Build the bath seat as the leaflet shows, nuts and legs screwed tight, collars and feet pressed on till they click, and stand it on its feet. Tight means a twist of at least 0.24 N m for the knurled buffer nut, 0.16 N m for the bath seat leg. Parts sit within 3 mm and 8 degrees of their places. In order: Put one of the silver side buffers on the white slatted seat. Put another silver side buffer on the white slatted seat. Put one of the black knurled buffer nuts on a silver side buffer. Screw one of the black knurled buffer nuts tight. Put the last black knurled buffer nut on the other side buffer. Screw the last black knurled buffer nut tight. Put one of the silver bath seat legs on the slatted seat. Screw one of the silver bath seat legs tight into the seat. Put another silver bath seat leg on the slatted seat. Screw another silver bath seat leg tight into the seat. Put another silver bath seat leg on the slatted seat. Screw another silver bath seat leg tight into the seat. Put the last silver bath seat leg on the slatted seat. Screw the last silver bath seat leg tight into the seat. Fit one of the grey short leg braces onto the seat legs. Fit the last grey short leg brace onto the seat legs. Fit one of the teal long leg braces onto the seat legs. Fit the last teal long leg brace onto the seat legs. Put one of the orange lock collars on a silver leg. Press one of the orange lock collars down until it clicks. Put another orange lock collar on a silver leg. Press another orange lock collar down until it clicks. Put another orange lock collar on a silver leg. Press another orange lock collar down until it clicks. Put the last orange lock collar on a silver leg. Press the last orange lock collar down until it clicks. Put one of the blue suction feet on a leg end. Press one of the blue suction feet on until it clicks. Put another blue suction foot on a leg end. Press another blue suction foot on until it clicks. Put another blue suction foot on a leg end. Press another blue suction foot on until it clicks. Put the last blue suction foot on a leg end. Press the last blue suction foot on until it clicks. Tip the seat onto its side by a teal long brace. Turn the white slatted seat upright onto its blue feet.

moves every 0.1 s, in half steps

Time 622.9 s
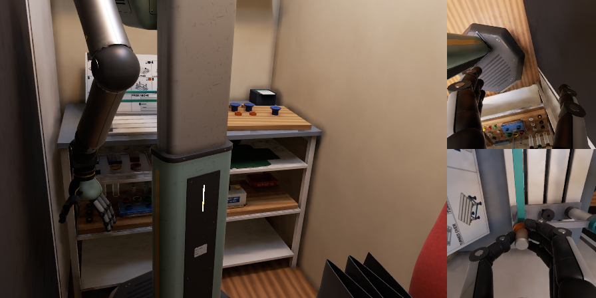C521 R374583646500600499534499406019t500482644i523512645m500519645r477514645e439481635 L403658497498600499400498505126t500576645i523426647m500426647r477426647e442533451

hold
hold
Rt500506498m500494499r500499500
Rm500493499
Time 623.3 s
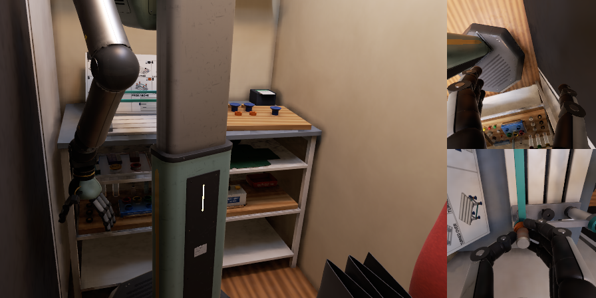C521 R374583646500600498534499406018t500484644i523512645m500519646r477514645e439480636 L402658497498600499400498505126t500576645i523426647m500426647r477426647e442533451

hold
L500500500
Rt500503499m500497500
R500504498t500499500m500499500
R500502498i500501500m500501500r500501500
Rt500499500r500502500
R500486498t500499500i500502500m500502500
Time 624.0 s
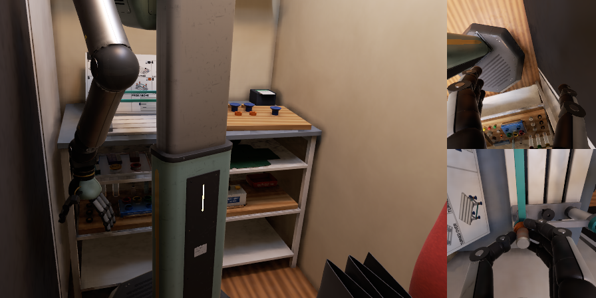C521 R373583646500600499534499406020t500482644i523513645m500520645r477514645e440480636 L402658497498600498400498505126t500576645i523426647m500426647r477426647e442533451

R502464498t500498500i500503500m500503501r500503500
R515440504502500502500t500494500i500507500m500506500r500506500
R536424509t500490500i500512501m500509501r500511501
R569438518502500500500t500487500i500515501m500512500r500513501e564438549
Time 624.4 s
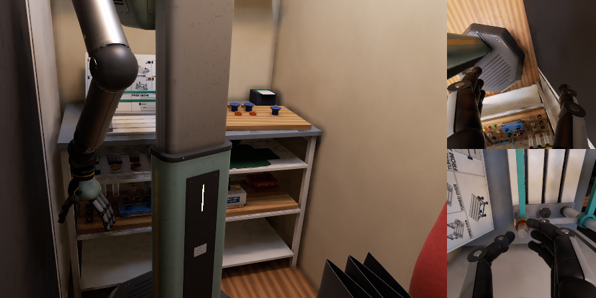C521 R376572647499600500534500406029t500478644i523519645m500525646r477520645e446473642 L402658497498600499400498505126t500576645i523426647m500426647r477426647e442533451

R603468527t500489500i500513501r500512501e590452557
R622496532e608482558
R627510535m500501500e613492551
R625514533m500499500
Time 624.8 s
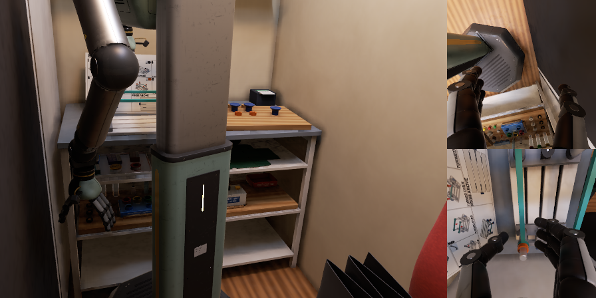C521 R401569654499600501534501406048t500468644i523531646m500534646r477531646e468466654 L402658497498600498400498505126t500576645i523426647m500426647r477426647e442533451

R624516531t500499500
R624518529r500501500
R624516531
R626518531
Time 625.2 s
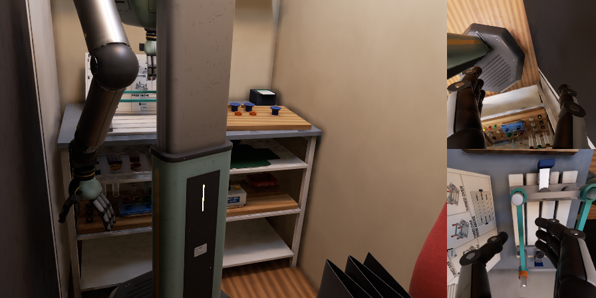C521 R428573662499600501534501406048t500467644i523531646m500533646r477532646e493467659 L402658497498600498400498505126t500576645i523426647m500426647r477426647e442533451

R626518531
R626518531
R622516530
R624516531
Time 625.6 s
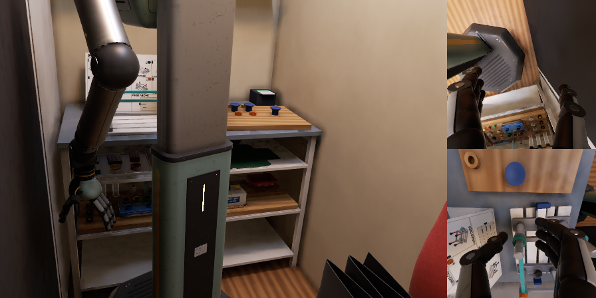C521 R455577669499600501534501406048t500467644i523531646m500533646r477532646e518468657 L403658497498600498400498505126t500576645i523426647m500426647r477426647e442533451

R622516530500500498500
R624520531
R618524530
R618536528
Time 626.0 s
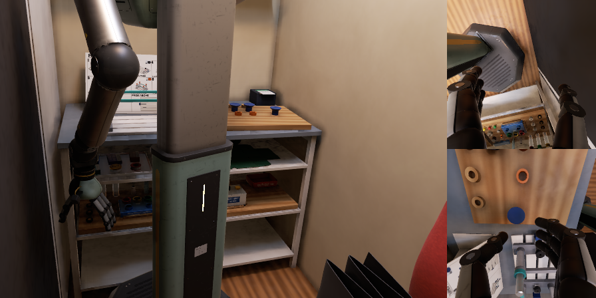C521 R482582677500600500534500406048t500467644i523531646m500533646r477532646e538470650 L403658497498600498400498505126t500576645i523426647m500426647r477426647e442533451

R611550527
R592564522e529528481
R567576516e509534493
R540572508e489528506
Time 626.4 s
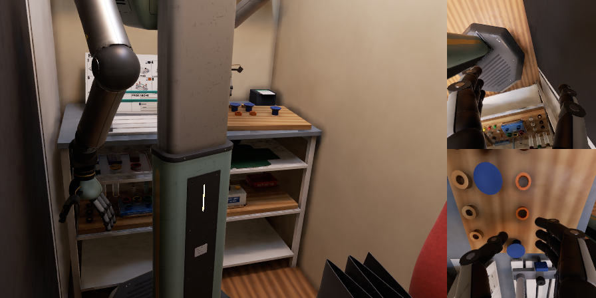C521 R502596683500600500534500406048t500467644i523531646m500533646r477532646e545476646 L403658497498600499400498505126t500576645i523426647m500426647r477426647e442533451

R515552504e483520509
R504532499e485514508
R500512498
hold
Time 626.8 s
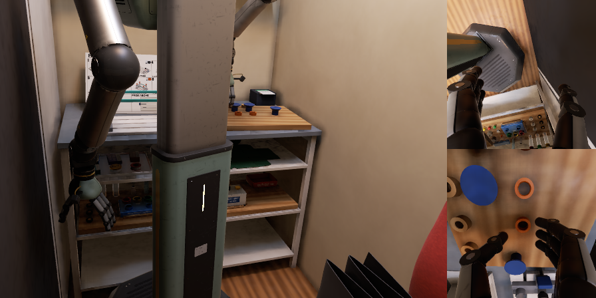C521 R504604683500600500534500406048t500467644i523531646m500533646r477532646e542479647 L402658497498600498400498505126t500576645i523426647m500426647r477426647e442533451

hold
hold
hold
R497498496
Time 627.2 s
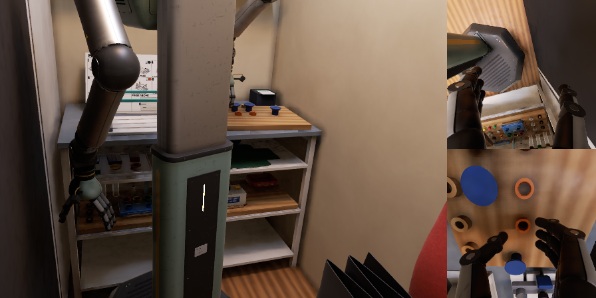C521 R504604683500600500534501406048t500467644i523531646m500533646r477532646e542479647 L403658497498600498400498505126t500576645i523426647m500426647r477426647e442533451

hold
R497498496
hold
hold
R500500498
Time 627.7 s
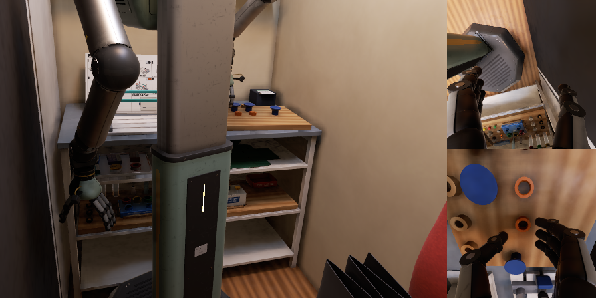C521 R504604683500600500534501406048t500467644i523531646m500533646r477532646e542479647 L403658497498600498400498505126t500576645i523426647m500426647r477426647e442533451

R500512498
R499526496
R499532496498500500500
R502532498
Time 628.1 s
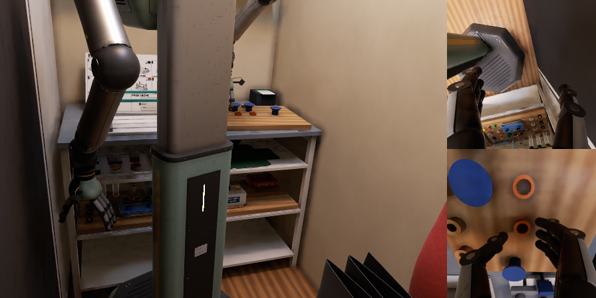C521 R504610683500600500534500406048t500467644i523531646m500533646r477532646e540481648 L403658497498600498400498505126t500576645i523426647m500426647r477426647e442533451

R500528498
R500520498502500500500
R502510498
hold
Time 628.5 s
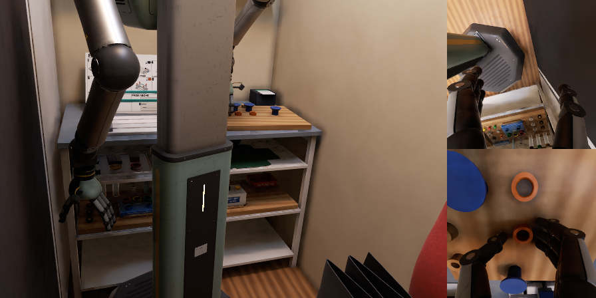C521 R504615683500600500534500406048t500467644i523531646m500533646r477532646e537484649 L402658497498600498400498505126t500576645i523426647m500426647r477426647e442533451

hold
Rt500501500i500499500m500499500r500499500
Rt500505500i500495500m500495500r500495500
Rt500508500i500492500m500492500r500492500
Rt500511500i500489500m500489500r500489500
